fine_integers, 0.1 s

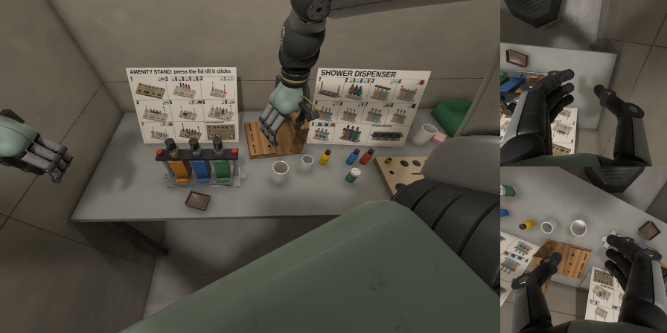R 431 -285 279, -1 0 -100, -4 100 0, 70, tips 0 -44 145, 23 43 147, 0 43 147, -23 42 147. L 556 282 284, 1 0 -100, 40 92 1, 30, tips 0 25 145, 23 -23 147, 0 -23 147, -23 -23 147. Base. Head -26 55. Camera 120 -31 666, 52 -25 -82, -43 -90 0
43059,-28522,27891,674,-31273,55,6977,0,-4442,14494,2303,4294,14688,0,4305,14698,-2303,4214,14710,55551,28247,28370,6432,30691,84,3031,0,2529,14527,2303,-2316,14691,0,-2272,14692,-2303,-2291,14679,0,0,0,-4460,9594

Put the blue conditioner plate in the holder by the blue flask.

done
